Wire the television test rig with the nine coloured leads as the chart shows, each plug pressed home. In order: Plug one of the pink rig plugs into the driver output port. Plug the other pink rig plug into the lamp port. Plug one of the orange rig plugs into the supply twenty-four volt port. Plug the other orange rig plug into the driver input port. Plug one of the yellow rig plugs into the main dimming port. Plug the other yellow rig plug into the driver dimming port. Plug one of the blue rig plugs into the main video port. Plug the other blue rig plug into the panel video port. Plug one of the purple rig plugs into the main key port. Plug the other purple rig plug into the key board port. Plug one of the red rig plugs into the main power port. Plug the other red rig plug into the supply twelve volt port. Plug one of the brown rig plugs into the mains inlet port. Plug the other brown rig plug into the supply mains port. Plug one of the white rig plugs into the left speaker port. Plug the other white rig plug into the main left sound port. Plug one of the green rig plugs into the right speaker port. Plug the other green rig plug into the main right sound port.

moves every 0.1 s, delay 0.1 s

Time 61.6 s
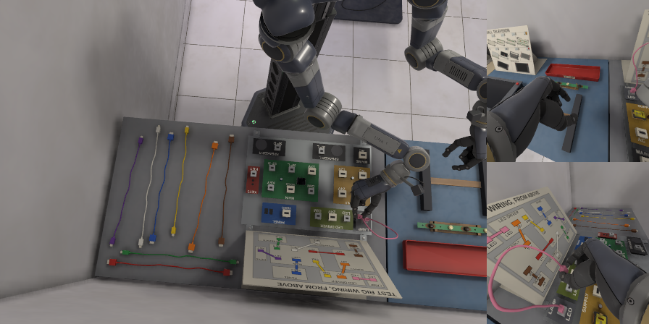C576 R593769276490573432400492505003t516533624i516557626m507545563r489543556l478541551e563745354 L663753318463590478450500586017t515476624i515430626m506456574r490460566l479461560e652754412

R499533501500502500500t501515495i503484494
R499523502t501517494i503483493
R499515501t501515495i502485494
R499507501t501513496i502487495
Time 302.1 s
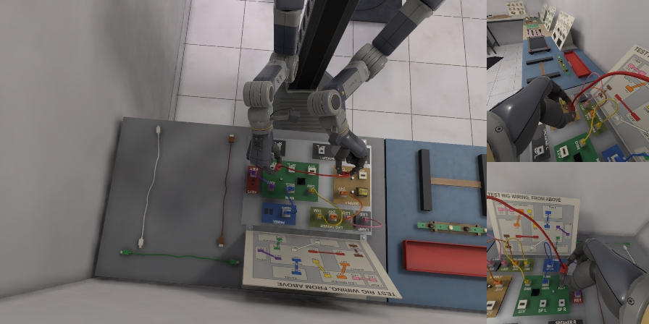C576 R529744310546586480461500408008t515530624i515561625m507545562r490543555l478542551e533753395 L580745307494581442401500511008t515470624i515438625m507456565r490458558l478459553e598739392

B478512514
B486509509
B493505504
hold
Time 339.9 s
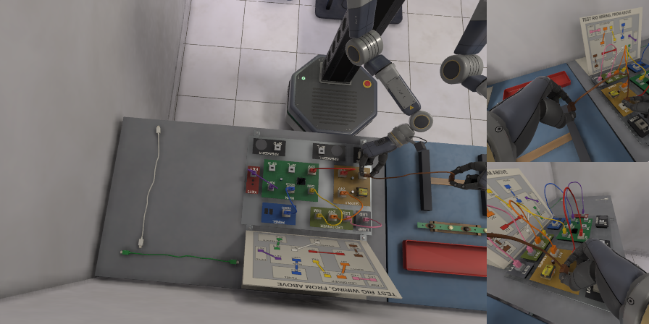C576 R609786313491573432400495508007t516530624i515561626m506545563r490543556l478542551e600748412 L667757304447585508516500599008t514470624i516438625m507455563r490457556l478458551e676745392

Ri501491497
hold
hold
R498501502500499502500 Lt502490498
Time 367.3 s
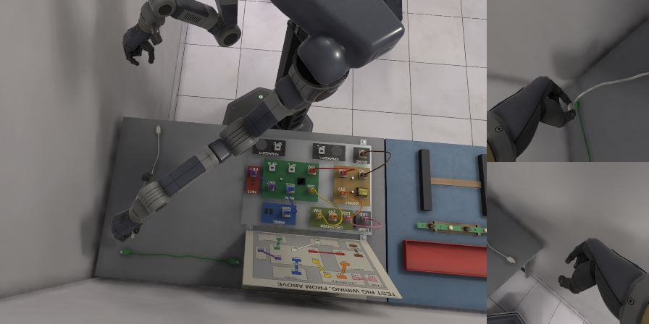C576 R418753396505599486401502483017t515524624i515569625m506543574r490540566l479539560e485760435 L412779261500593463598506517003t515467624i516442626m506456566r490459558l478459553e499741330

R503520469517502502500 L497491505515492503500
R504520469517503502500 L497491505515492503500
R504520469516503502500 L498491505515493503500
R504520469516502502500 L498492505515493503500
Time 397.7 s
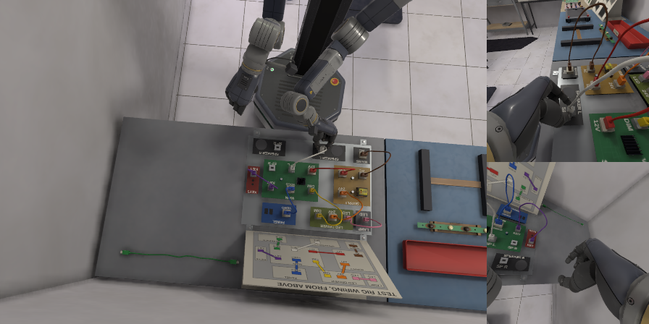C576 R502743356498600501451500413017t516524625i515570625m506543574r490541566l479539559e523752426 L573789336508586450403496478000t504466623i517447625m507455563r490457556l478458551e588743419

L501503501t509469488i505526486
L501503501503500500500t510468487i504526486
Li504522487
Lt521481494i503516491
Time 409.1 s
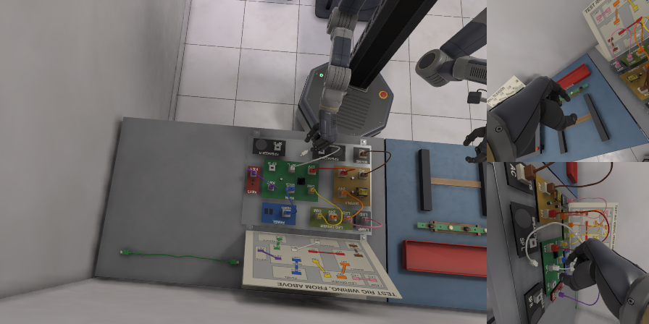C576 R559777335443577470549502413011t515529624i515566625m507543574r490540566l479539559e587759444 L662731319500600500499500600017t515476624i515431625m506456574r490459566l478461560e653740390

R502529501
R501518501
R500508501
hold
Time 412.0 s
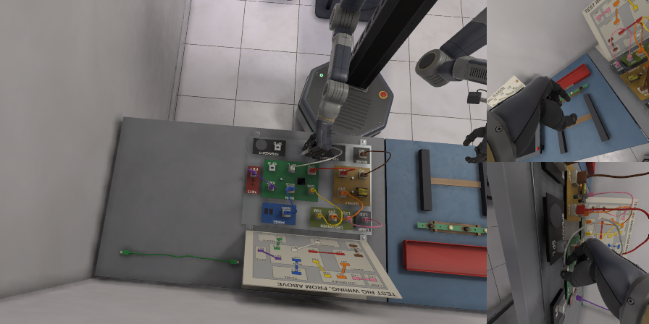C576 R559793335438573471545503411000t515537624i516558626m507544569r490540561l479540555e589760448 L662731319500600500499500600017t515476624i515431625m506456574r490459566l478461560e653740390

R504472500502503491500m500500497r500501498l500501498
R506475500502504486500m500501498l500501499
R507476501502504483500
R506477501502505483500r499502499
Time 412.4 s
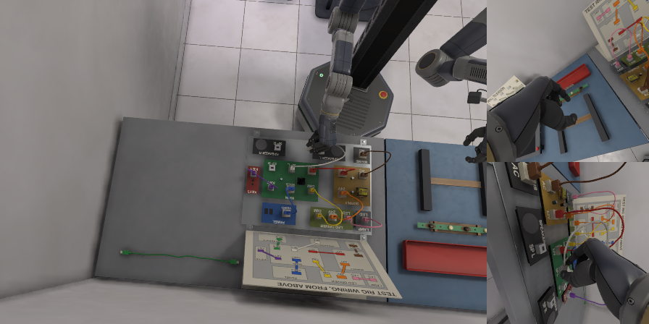C576 R561781335448582476542500409000t515536624i516559626m507544566r490541558l479541553e588759443 L662731319500600500499500600017t515476624i515431625m506456574r490459566l478461560e653740390

R507477501502505483500
R507478501502505483500
R506479501502504483500
R505484501502503487500
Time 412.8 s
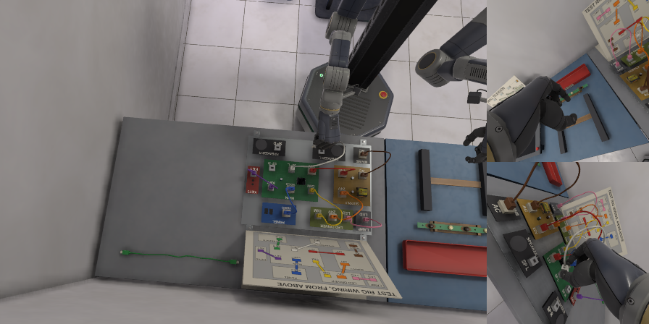C576 R565772335469593482534493406001t515536624i516559626m507545565r490542558l479541553e585758436 L662731319500600500499500600017t515476624i515431625m506456574r490459566l478461560e653740390

R504489501501502492500
R503494501501501496500
hold
hold
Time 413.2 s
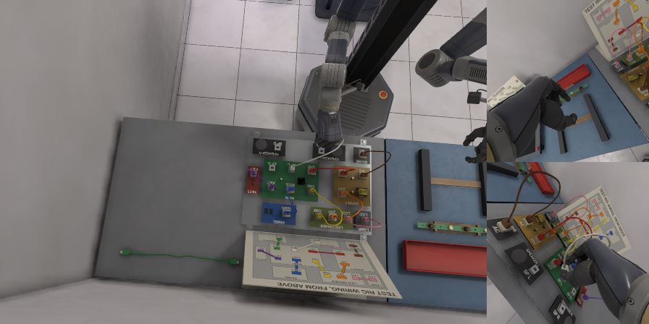C576 R567767336482597485529490405001t515536624i516559626m507545565r490542558l479541553e583756432 L662731319500600500499500600017t515476624i515431625m506456574r490459566l478461560e653740390

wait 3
R500500501
hold
R500500501
hold
hold
R500500501500501497500t501508498i502491497
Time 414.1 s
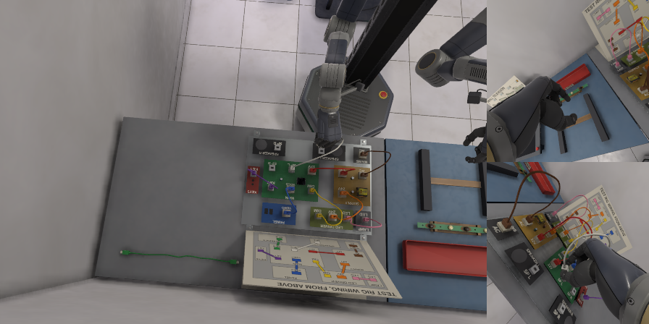C576 R567767336482597485529491405001t515536624i516559626m507545565r490542558l479541553e583756432 L662731319500600500499500600017t515476624i515431625m506456574r490459566l478461560e653740390

R501500500501502493500t501509497i502490496m500500499l500501499
R501500500501504489500t501510497m500500498r500500499
R501501501502505486500i501490497
R501502501502505484500r500501499l500500499
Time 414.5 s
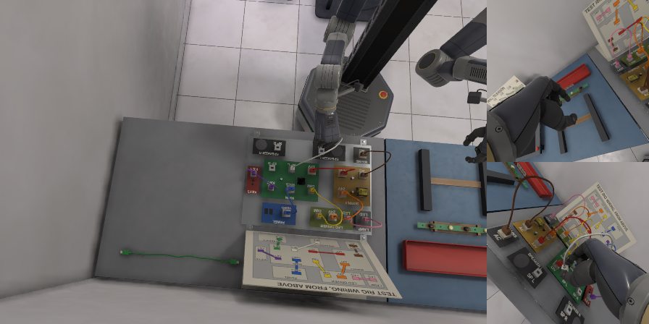C576 R568768336495599487524489404000t515536624i516558625m507545564r490542557l478542552e583756431 L662731319500600500499500600017t515476624i515431625m506456574r490459566l478461560e653740390

R501502501502505483500
R501502501503505483500
R501502501503506483500
R501502501502506483500
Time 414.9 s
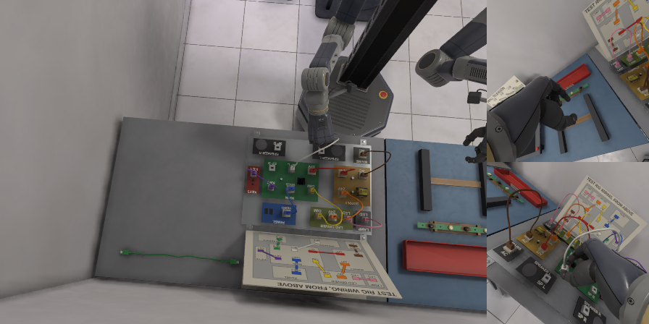C576 R569769336519598491513489401000t515536624i516559626m507545563r490543556l478542551e582755429 L662731319500600500499500600017t515476624i515431625m506456574r490459566l478461560e653740390

R501502501502505483500
R501503501503505483500
R501503501503505483500
R502504501502505483500
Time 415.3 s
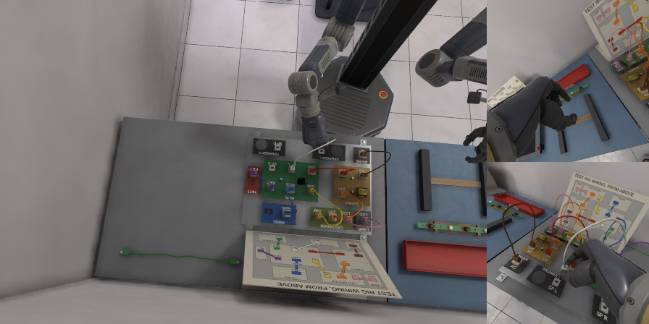C576 R570770336544590493502491400000t515536624i516559626m507545563r490543556l478542551e581754428 L662731319500600500499500600017t515476624i515431625m506456574r490459566l478461560e653740390

R502505501502506483500
R501512502502505486500
R501520502502504489500
R501527501501502493500
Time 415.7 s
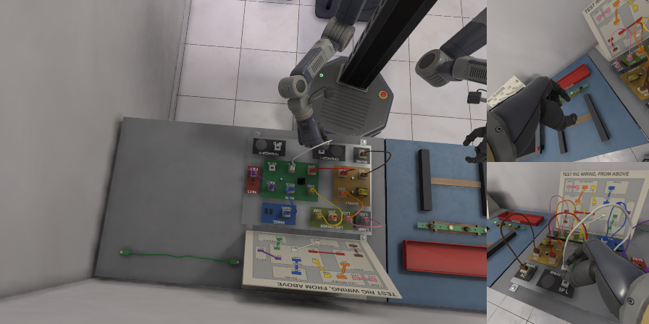C576 R571774336563577492493496400000t515536624i516559626m507545563r490543556l478542551e581754428 L662731319500600500499500600017t515476624i515431625m506456574r490459566l478461560e653740390

R501529501500501497500
R500523501i502489496m500501499r500500499
R500515501i502490497
R501507501
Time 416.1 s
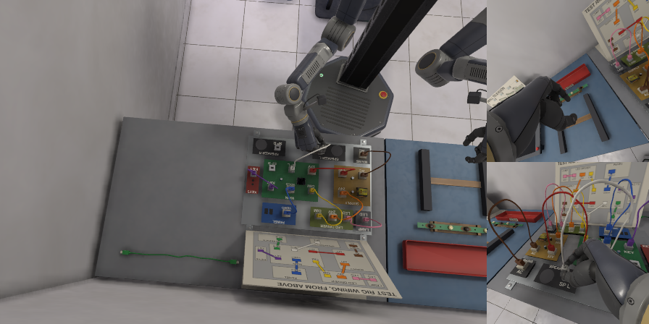C576 R571785336567574492491497400001t515536624i516558626m507545563r490543556l478542551e582755430 L662731319500600500499500600017t515476624i515431625m506456574r490459566l478461560e653740390

hold
hold
hold
hold
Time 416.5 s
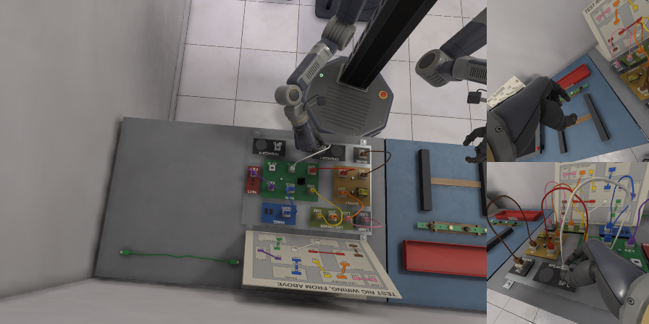C576 R572786336566574491491497400001t515536624i516559626m507546563r490543556l478542551e582755430 L662731319500600500499500600017t515476624i515431625m506456574r490459566l478461560e653740390

hold
hold
R501498500
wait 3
R500502501498501500500
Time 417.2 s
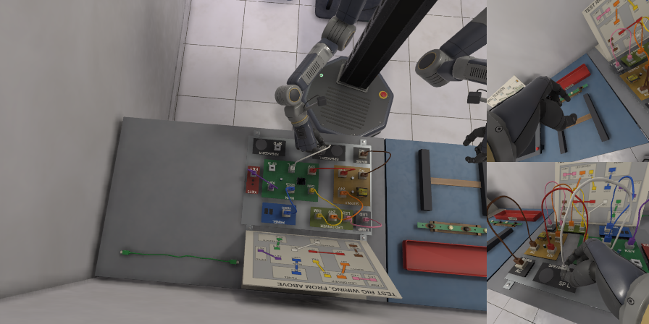C576 R572786336566574492491497400001t515536624i516559626m507546563r490543556l478542551e582755430 L662731319500600500499500600017t515476624i515431625m506456574r490459566l478461560e653740390

R500505501497502500500
R501507501
R501505501
R501503502
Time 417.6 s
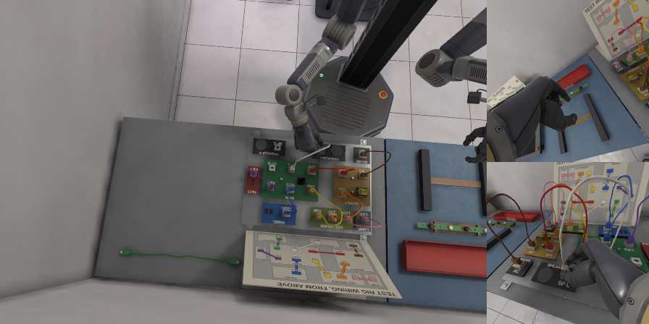C576 R572788336566574489489494401001t515536624i516559626m507546563r490543556l478542551e583756431 L662731319500600500499500600017t515476624i515431625m506456574r490459566l478461560e653740390

R501501503
R501500504
hold
R500501500
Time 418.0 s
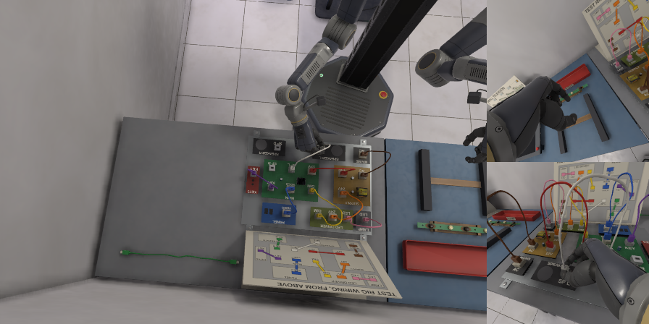C576 R572789337566574488489494401001t515536624i516559626m507546563r490543556l478542551e583756432 L662731319500600500499500600017t515476624i515431625m506456574r490459566l478461560e653740390

R500501498
hold
R501500500
R501500501
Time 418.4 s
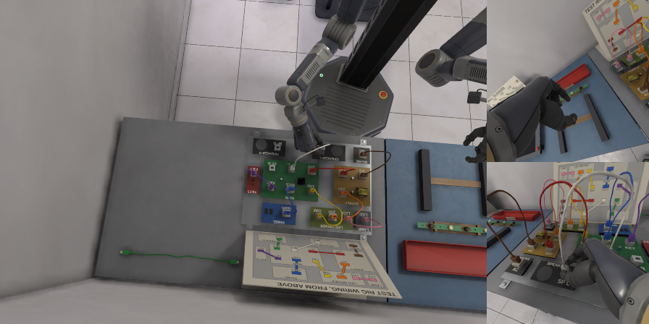C576 R572790336566574488489494401001t515536624i516559626m507546563r490543556l478542551e583756431 L662731319500600500499500600017t515476624i515431625m506456574r490459566l478461560e653740390

Rt502511497i501489496
Rt502513496i501487495
Rt502510497i501489496
Ri501490497
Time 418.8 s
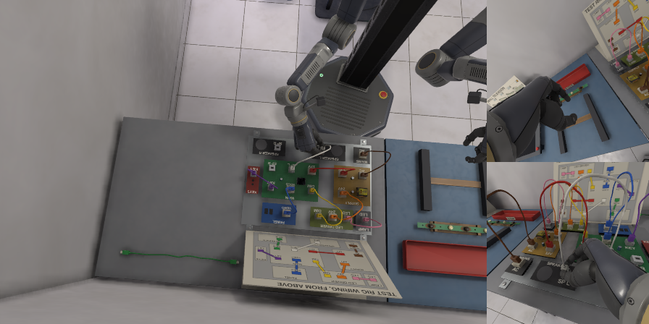C576 R572790336566574488489494401000t516537625i516558626m507546563r490543556l478542551e583756431 L662731319500600500499500600017t515476624i515431625m506456574r490459566l478461560e653740390

R501500501
Rt501509497
Rt501510496i502489496
hold
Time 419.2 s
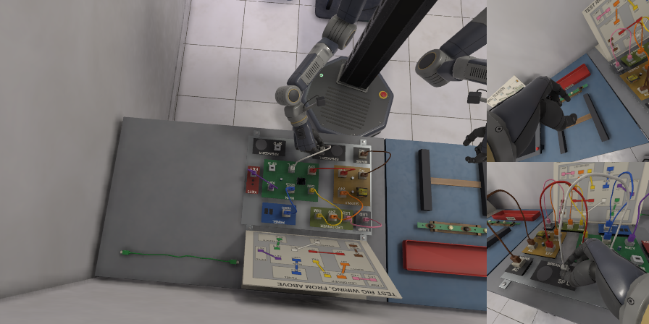C576 R572790336566574488489494401001t516537624i516559626m507546563r490543556l478542551e583756431 L662731319500600500499500600017t515476624i515431625m506456574r490459566l478461560e653740390

R501500501500500503500t501513496i503486495
R501500501501499507500t501514496i503485495
R502500501501499510500t501516495i502484494
R502501500501499511500
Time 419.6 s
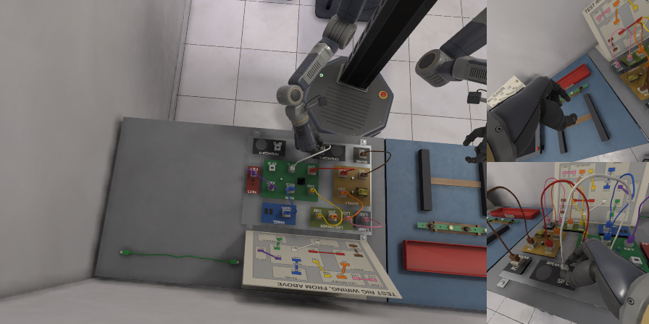C576 R572790336563577489490494401000t516537624i517558626m507546563r490543556l478542551e583756432 L662731319500600500499500600017t515476624i515431625m506456574r490459566l478461560e653740390

R502502500502499511500t501519493i502480492
R501502501502499511500t501522491i504478490
R501503501501499510500t501525490i505475489
R500503501t501527488i505472487
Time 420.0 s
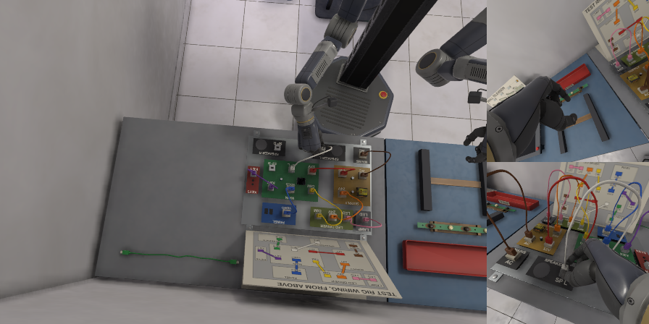C576 R572790336549587491493494400000t517537624i516558626m507546562r490543556l478542551e585757433 L662731319499600500499500600017t515476624i515431625m506456574r490459566l478461560e653740390

Rt501530486i504470485
hold
hold
R499504502500502500500
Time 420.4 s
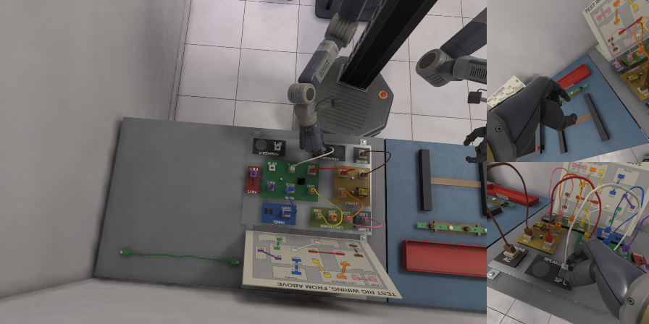C576 R572790336545589492494494400000t517538624i517558626m507546562r490543556l478542551e585757433 L662731319499600500499500600017t515476624i515431625m506456574r490459566l478461560e653740390

R499505502500504500500
R499506502500504501500
R499507502500503501500
R499508502
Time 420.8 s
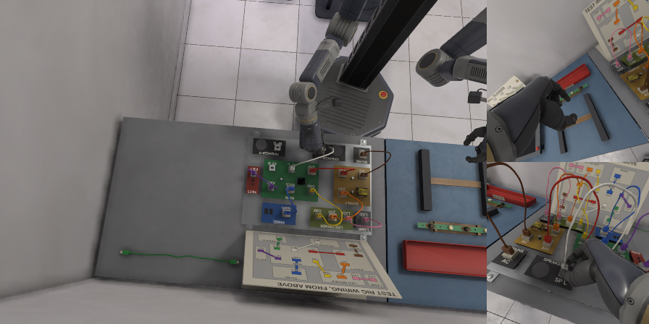C576 R572790336545589489490493401000t518538624i517558626m507546562r490543556l478542551e586757435 L662731319499600500499500600017t515476624i515431625m506456574r490459566l478461560e653740390

R499510502501501500500
R499511502
R498512502
hold
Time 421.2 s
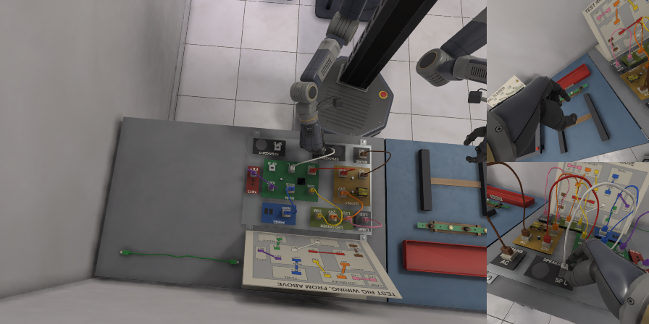C576 R572791336545589488488492401000t519538624i517558626m507546562r490543556l478542551e586758436 L662731319499600500499500600017t515476624i515431625m506456574r490459566l478461560e653740390

hold
hold
R499510502501500500500
R499511503
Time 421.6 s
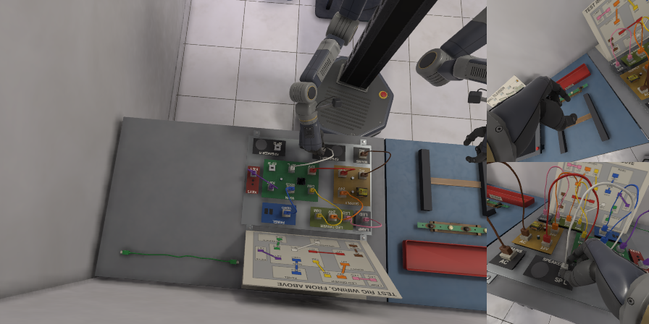C576 R572791336545589488488493401000t519538624i517558626m507546562r490543556l478542551e586757435 L662731319499600500499500600017t515476624i515431625m506456574r490459566l478461560e653740390

R499511503500500501500
R500508502499499501500
R500508503
R500509503
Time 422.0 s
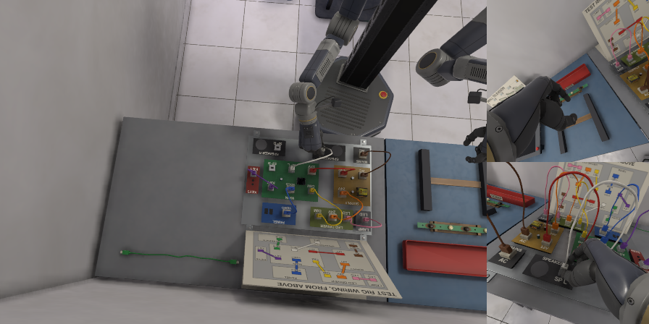C576 R572792336545589487489491401000t518538624i517558626m507546562r490543556l478542551e586758436 L662731319499600500499500600017t515476624i515431625m506456574r490459566l478461560e653740389

hold
R500509502501500500500
hold
hold
R500504502t500515495i502483494 L496501499500499497500
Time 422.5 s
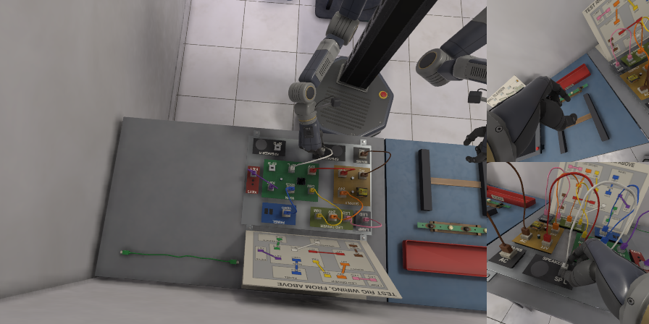C576 R572792336545588487489490401000t518538624i517558626m507546562r490543556l478542551e586758436 L662731319499600500499500600017t515476624i515431625m506456574r490459566l478461560e653740389

R500500501t499500500i500499500 L492501497500499493500
Rt500498500i500501500 L486502496500499488500
R500500501t500498500i500502500 L482503496500498484500
R499497502t500497499i500503499 L480504496500497482500
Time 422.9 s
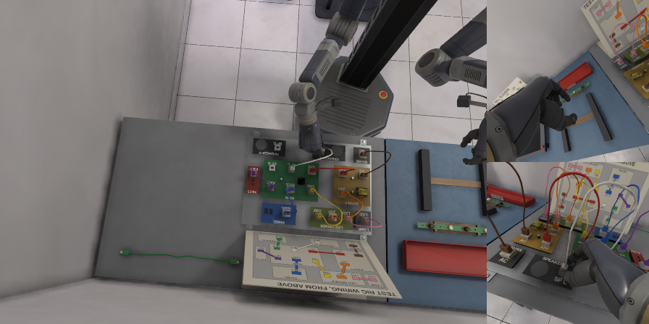C576 R572792336545589488490491401002t518536625i517560626m507546562r490543556l478542551e586758436 L659732318510600501498499600017t515476624i515431625m506456574r490459566l478461560e652740390

R496492502t499492499i499507499m500500502r500499502l500499501 L480504495500497482500
R490485504t498490500i499510499m500498506r500497503l501497503 L481505494500497482500
R486478508500500501500t498492501i499507500m500499506r500499505l501498505 L482505494500497483500
R487471516501502503500t498496500i499503500m499500506r500499503 L486503496500498487500
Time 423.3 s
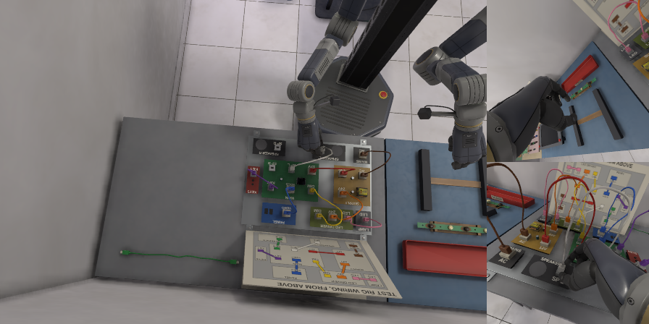C576 R569789337545589488489491401012t518529624i516567625m507545565r490542558l478540552e586757435 L651734315537593503493500600017t515476624i515431625m506456574r490459566l478461560e650739391

R492466524503504506500t498498500m499500506r500500502 L491502499500499492500
R500463528504506509500i500499500m500499504r500499505l500501503 L497501500500500496500
R507461528505507511500i500499500m500499503
R513461522507507512500l500500503
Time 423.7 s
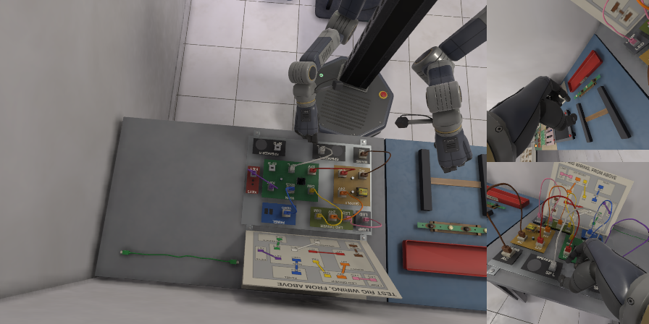C576 R565775346536593488484493402017t515525624i515570625m506544572r490541562l478539556e587758439 L647734313550586504491500600017t515476624i515431625m506456574r490459566l478461560e649737390

R516461514507508513500m500500501 L501500501
R517461508507509513500r500500501
R517463506507508512500
R513471505505506510500
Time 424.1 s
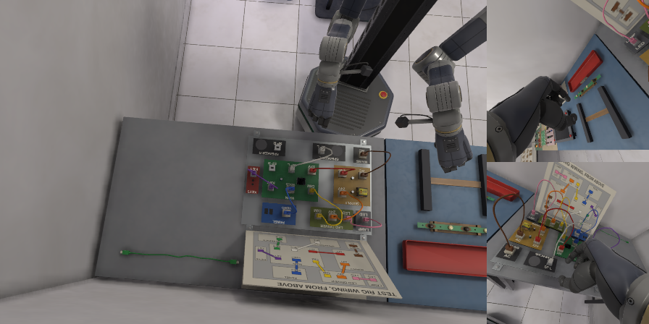C576 R570758353516599493472498404017t515524624i515570625m506543574r490540566l478539559e587758437 L647734313550586504491500600017t515476624i515431625m506456574r490459566l478461560e649737390

R509481504503505507500
R506491502
R503496501501500501500
hold
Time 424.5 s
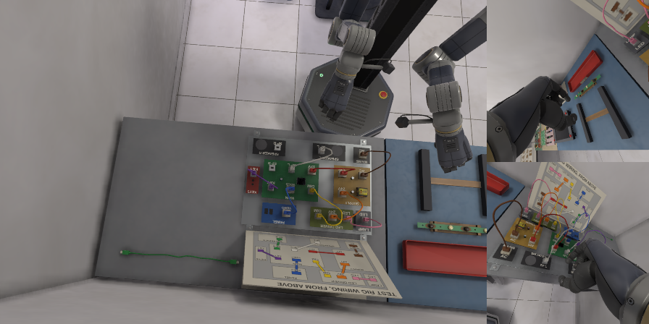C576 R573749355505600497465499406017t515524624i515570625m506543574r490540566l478539559e587756431 L647734313550586504491500600017t515476624i515431625m506456574r490459566l478461560e649737390

hold
hold
hold
B501499500
B504496500
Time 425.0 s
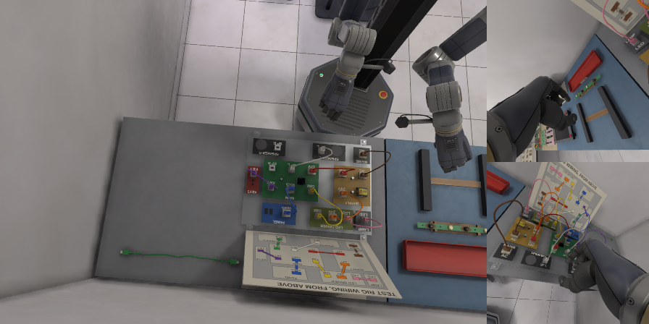C576 R573749355505600498465500406017t515524624i515570625m506543574r490540566l478539559e587756430 L647734313550586504491500600017t515476624i515431625m506456574r490459566l478461560e649737390

R500500500 B509491499
B515486499
B520482499
B524477499
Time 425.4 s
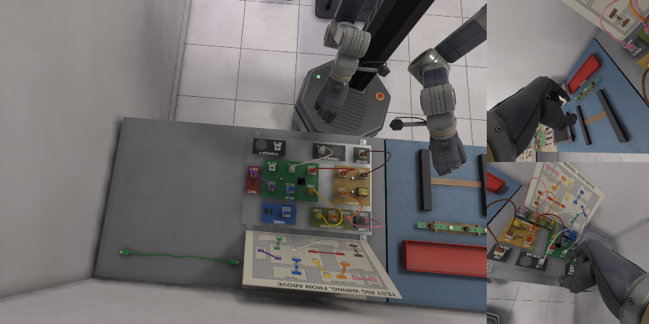C576 R568749352504600498465500406017t515524624i515570625m506543574r490540566l478539559e582756428 L641734310550587504491500600017t515476624i515431625m506456574r490459566l478461560e644737387

B528473498
B531469498
B535466497
B539463497
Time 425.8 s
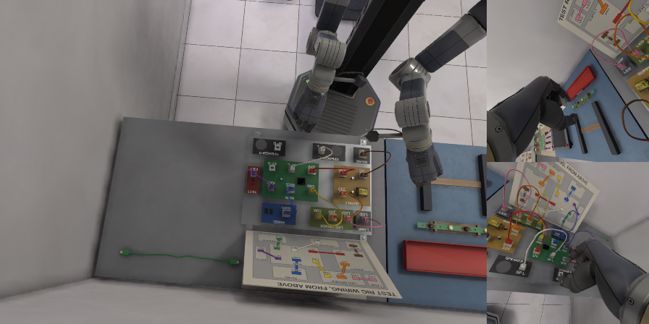C576 R551749344504600498465500406017t515524624i515570625m506543574r490540566l478539559e567756421 L624735302550587504492500600017t515476624i515431625m506456574r490459566l478461560e629737380

B542460497
B544457497
B547455497
B549453497
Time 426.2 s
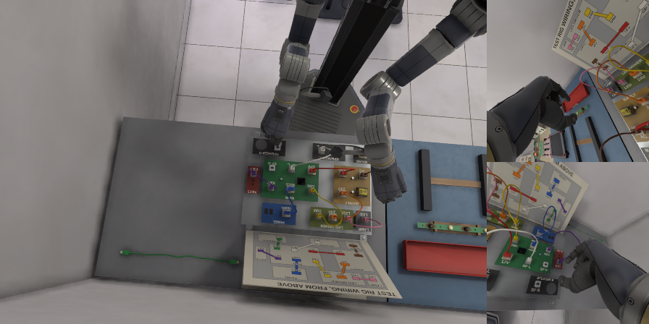C576 R526749333504600498464500407017t515524624i515570625m506543574r490540566l478539559e544756410 L599735290550586504493500600017t515476624i515431625m506456574r490459566l478461560e606737368

B550452497
B550451496
B551451496
B551451497
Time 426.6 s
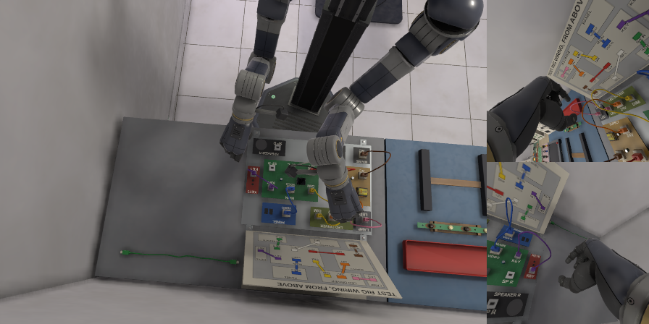C576 R497749320504600498463500407017t515524624i515570625m506543574r490540566l478539559e516756396 L569735276550586503494500600017t515476624i515431625m506456574r490459566l478461560e577737354

B550452497
B549452496
B548454496
B546456497
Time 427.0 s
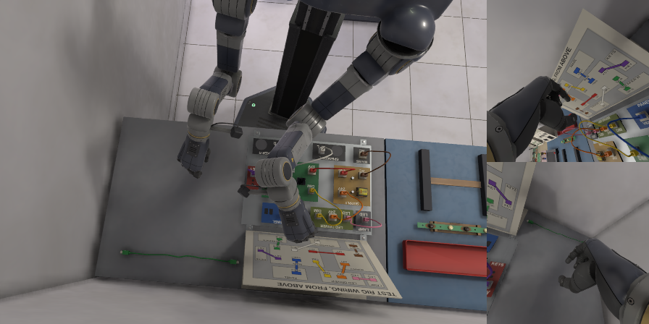C576 R468749307505600498462500408017t515524624i515570625m506543574r490540566l478539559e487756384 L540735263550586502495500600017t515476624i515431625m506456574r490459566l478461560e548737341

B544458497
B541461497
B538464498
B534467498
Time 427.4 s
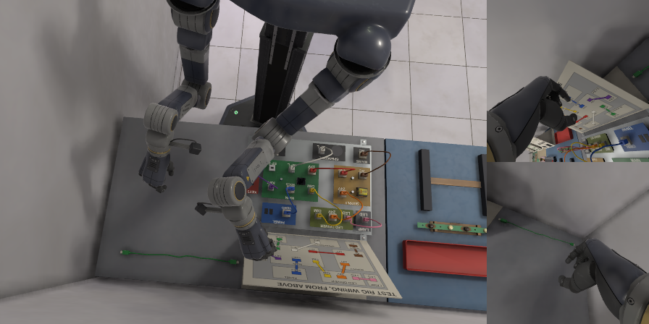C576 R443749296505600498461500408017t515524624i515570625m506543574r490540566l478539559e463756372 L514735251550586502496500600017t515476624i515431625m506456574r490459566l478461560e523737329

B530471498
B526475498
B522479499
B517483499
